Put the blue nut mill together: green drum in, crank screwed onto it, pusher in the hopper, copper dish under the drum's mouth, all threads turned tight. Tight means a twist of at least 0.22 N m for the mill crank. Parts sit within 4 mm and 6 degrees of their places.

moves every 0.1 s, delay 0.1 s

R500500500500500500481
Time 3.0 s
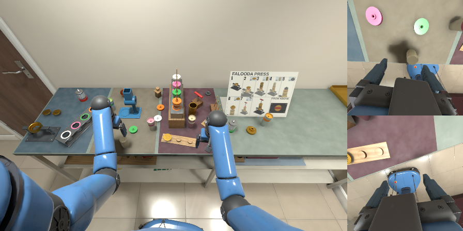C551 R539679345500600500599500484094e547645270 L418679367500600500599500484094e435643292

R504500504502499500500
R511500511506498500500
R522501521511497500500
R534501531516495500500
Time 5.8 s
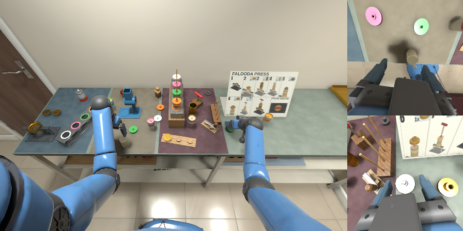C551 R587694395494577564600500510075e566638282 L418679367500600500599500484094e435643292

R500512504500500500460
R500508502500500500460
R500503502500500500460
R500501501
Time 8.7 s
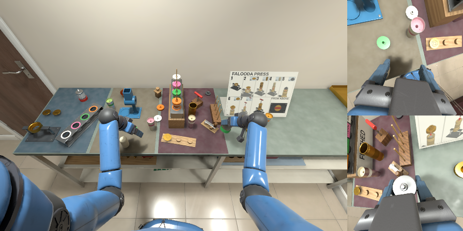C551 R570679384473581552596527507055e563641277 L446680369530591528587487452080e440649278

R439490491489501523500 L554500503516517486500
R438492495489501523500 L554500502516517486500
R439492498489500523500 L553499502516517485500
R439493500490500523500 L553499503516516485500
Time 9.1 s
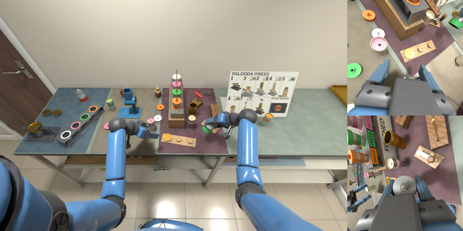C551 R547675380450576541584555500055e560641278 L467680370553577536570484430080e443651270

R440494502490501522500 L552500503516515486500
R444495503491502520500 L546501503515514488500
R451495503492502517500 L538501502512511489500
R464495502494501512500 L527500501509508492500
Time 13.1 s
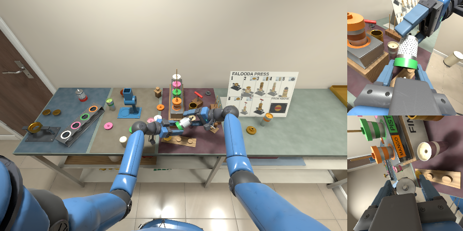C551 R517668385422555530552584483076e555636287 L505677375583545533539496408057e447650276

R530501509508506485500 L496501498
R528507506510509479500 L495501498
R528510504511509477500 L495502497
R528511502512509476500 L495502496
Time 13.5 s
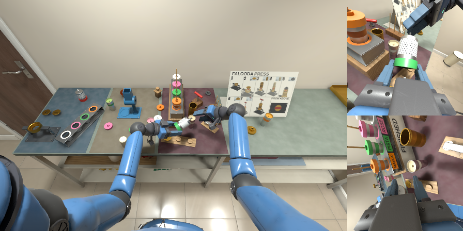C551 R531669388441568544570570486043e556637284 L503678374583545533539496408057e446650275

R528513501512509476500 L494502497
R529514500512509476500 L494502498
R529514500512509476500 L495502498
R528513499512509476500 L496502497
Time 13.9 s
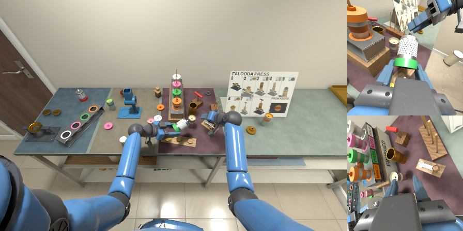C551 R542674389470574561588546486043e554643275 L501679373583545533539496408057e446650274

R528513498512509476500 L496501497
R527513498511508477500 L496501498
R524512499510507480500 L497501498
R518510500508505485500 L498501499
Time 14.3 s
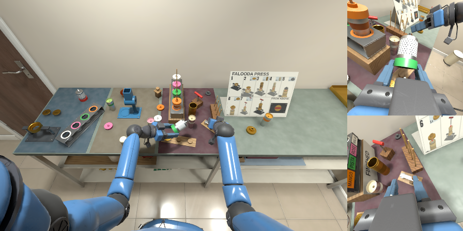C551 R556681389508565576597512479043e551648265 L499680372583545533539496408057e446650273

R512507500505503490500
R507505499503502494500 L499500500
hold
R500500500500500499500
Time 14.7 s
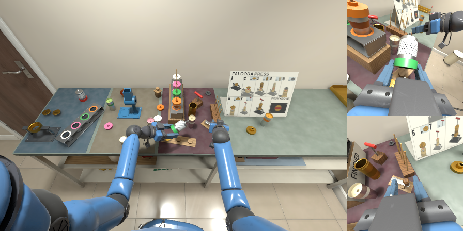C551 R561684388520557580597500475043e550649262 L498680372583545533539496408057e445650272

hold
hold
R501509504
R502518509
R502523512500499500500
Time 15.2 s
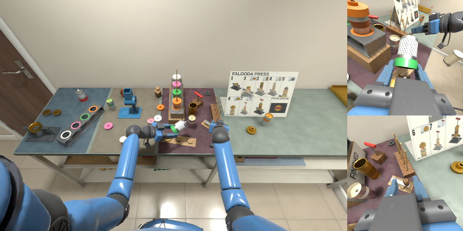C551 R561685389520557580597500475043e550648263 L498680372583545533539496408057e445650272

R503524512
R503520509
R502514506500500500460
R501507503500500500460
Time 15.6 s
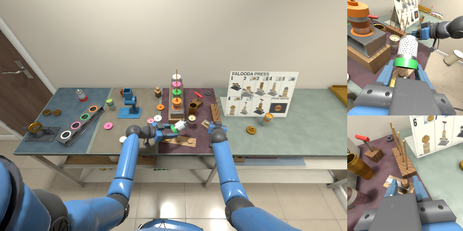C551 R562694394520557580597500476043e551646269 L498680372583545533539496408057e445650272

R500502501500500500460
R500501499500500500467 L500499499
R500500499
hold
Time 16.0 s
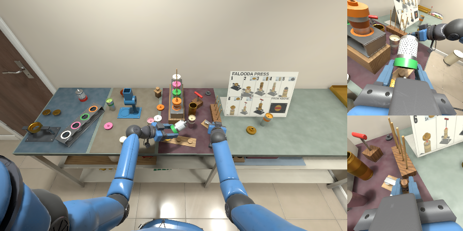C551 R562697395520557580597500476021e551645271 L498680372583545533539496408057e445651272

hold
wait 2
R500491499 L498498498501501500500
R499480497 L495497496502501501500
R496470488499501501500 L492496494503502502500
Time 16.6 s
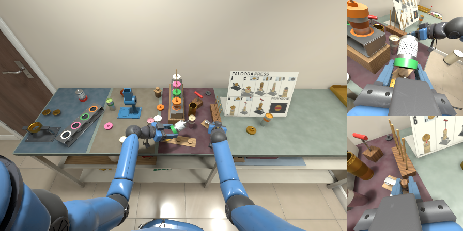C551 R562695395520557580597499476021e551645270 L497680371583545533539497408057e445651272

R492466476498501503500 L490495492503503502500
R486471470495504509500 L488494489504503503500
R481480468492507516500 L485494487505504504500
R477485468489508520500 L482493486506505505500
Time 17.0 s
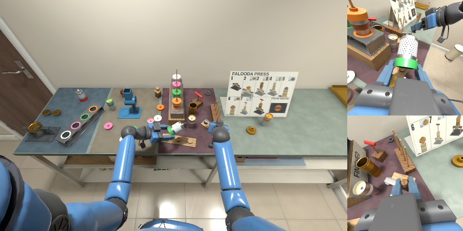C551 R559683386518562576596505473021e550649261 L493678368583546532535502406057e444651269

R475487467487508522500 L480492485507505505500
R475486467486508523500 L480492485507505505500
R475486466486508523500 L480491485507506505500
R474485465486508523500 L482492486506505505500
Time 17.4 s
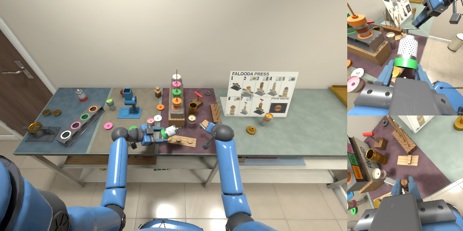C551 R547676370501580560585531457021e550650257 L484675361581550531526516405057e443652264

R475485466486508522500 L484493488505504504500
R478486470488508520500 L487494490504504503500
R481488475490506517500 L490496492503503503500
R486491482492504512500 L493497494502502502500
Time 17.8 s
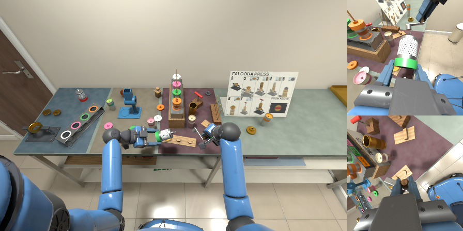C551 R536670356481587545567545441021e550650256 L477672356580553529519524405057e443652261

R492494489494503508500 L496498496501501501500
R496497495 L498498498
hold
hold
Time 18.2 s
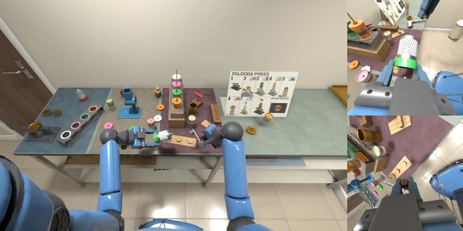C551 R533668352474588540560547435021e550650256 L475671354579554529517526405057e443652260

R500499499
hold
hold
B502505500
B506513500
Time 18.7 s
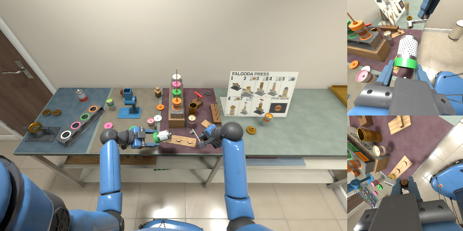C551 R533668351474588540560547435021e550650255 L475671354579554529517526405057e443652260

B511523499
R496500503500500500500 L496501502500500499500 B515532499
L495502503 B519541499
B522547499
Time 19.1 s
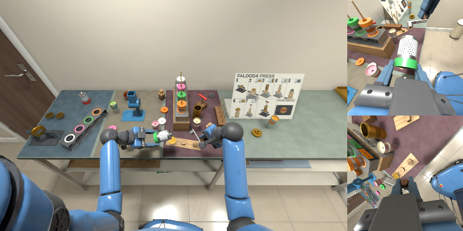C551 R533668352473587540560548436021e551650255 L475671355579554529517527405057e444652259

B524552499
B526555499
B527558499
B527559499
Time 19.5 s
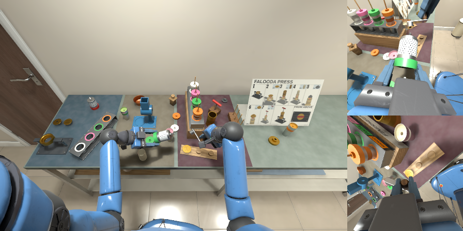C551 R533668352473588540560548436021e553650254 L475671354579554529517526405057e446652258

B527559499
B527557498
B525554498
B523550499
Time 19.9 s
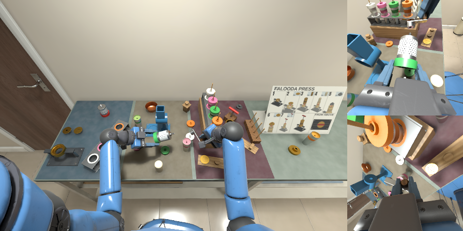C551 R533668351474588540560547436021e554650253 L475671354579553529517526405057e446652257

B520544499
R502499498 B517536499
B513527500
B509519500
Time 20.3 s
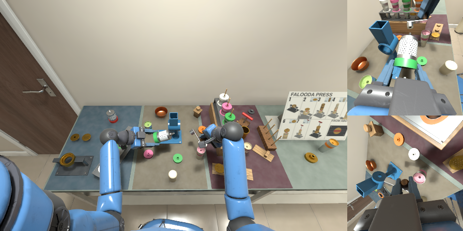C551 R534668351474588540560547435021e551650255 L476672354579553529517526405057e444652259

B504510500
hold
hold
hold
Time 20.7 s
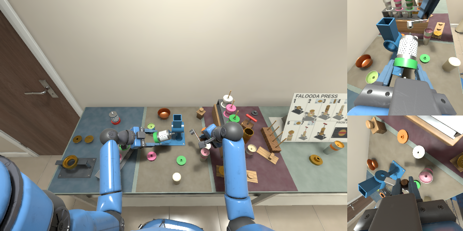C551 R533668351474588540560547435021e551650255 L475671354579553529517526405057e443652259

hold
hold
hold
hold
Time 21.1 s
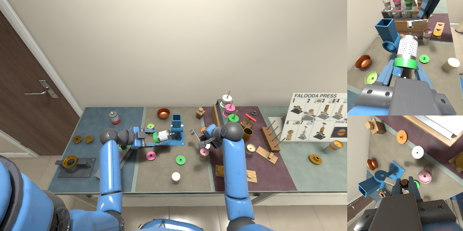C551 R533668351473588540560548436021e550650255 L475671354579554529517526405057e443652259

hold
hold
R500500501498502502500 L497499502500500501500
R498502503495505505500 L493500505500501502500
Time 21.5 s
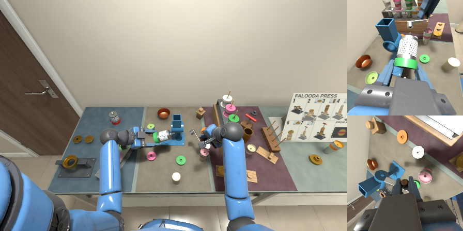C551 R533668352473588540559548435021e550650256 L475671355579554529517526405057e443652260

R496504506492508508500 L488502510500501504500
R494505509489510511500 L485503514499501506500
R493506510486513514500 L484504519499502508500
R492507510484515515500 L484505523499503510500
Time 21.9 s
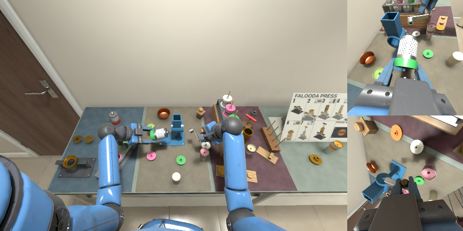C551 R531670355466589531543544422021e551649261 L470672360575560527513527405057e442652265

R490507511483515516500 L489505525499503511500
R489506511483514516500 L496505524499503510500
R490504509485513514500 L501505521499503508500
R492503507488511512500 L503504517499502507500
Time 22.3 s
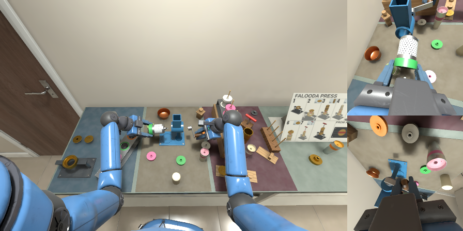C551 R527674359450585518514528405021e552645271 L466675370567571522504526404057e440649278

R494502505491508509500 L503502512500501505500
R496500502494505506500 L502501507500501503500
R498499501498503503500 L501500503
hold
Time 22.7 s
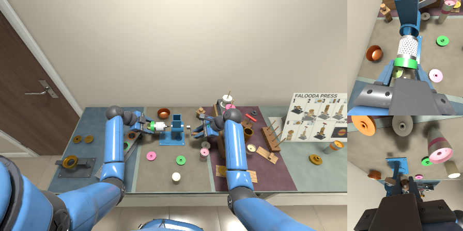C551 R524675361442580513502517402021e553643275 L467677375562576520500526403057e440646285

hold
hold
L504502501
L508505502
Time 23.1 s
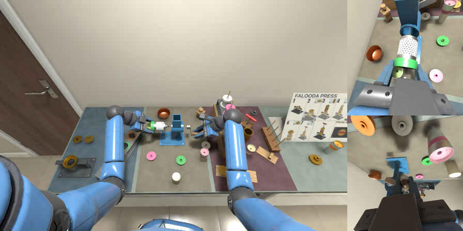C551 R524675362442580514500517401021e553643275 L467677376562576520500526403057e440646285

R500499500500500499500 L510506502
L510506502
L510504502
L510502501
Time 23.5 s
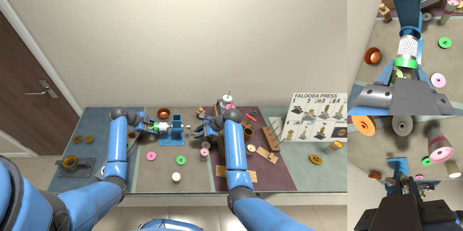C551 R524674362442581514501517401021e553643275 L472680377562576520500526403057e441646286

L510501500
L511500499500501500500
L515499499
R501500500 L520499500
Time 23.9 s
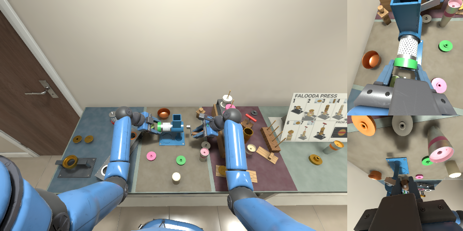C551 R524674362442581514501517401021e553643275 L477680377562576520499526403057e443646286

R501500500 L523499500
R500499500500501499500 L522499500
L517499500
L511499499
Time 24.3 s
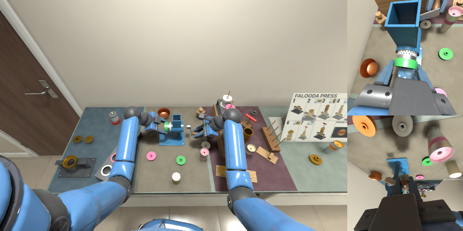C551 R524675362443581514500517401021e553643275 L485680377562576520499526403057e446646286

L508499499
L507499499500500499500
L504499500
hold
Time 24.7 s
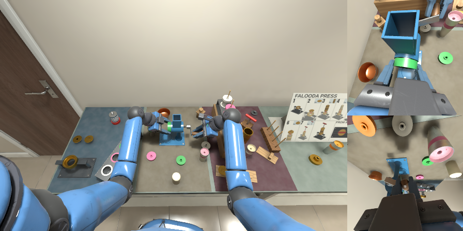C551 R524674362443581514500517401021e553643275 L490680377562576520500526403057e447646286

hold
R498500499500499500500
R496499499
R494499499
R494499499
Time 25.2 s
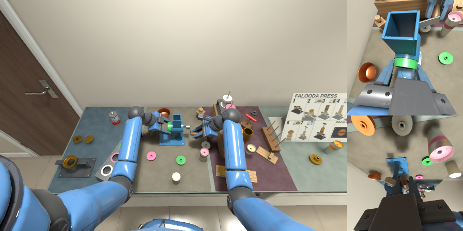C551 R523675362443581513501517401021e553643276 L490680377562576520500526403057e447646286

R494499499
R494499500 L500499499501500500500
L500499500503500500500
L500499500505500500500
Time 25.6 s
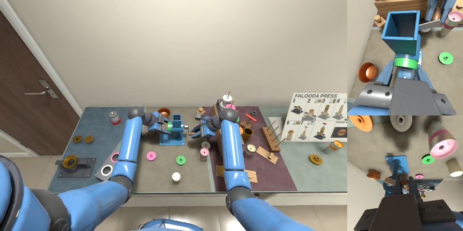C551 R521674362443581513501517401021e552643275 L490680377562576520500526403057e447646286

L500499500504500500500
hold
hold
hold
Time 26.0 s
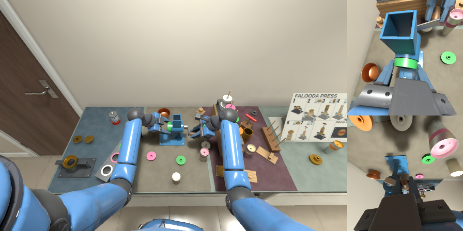C551 R520674362443581513501517401021e552643276 L490680377562575524500531405057e447647284

hold
hold
R499500500
hold
L501499499
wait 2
R499483511501500501508
R499468524
R499469539501500500500
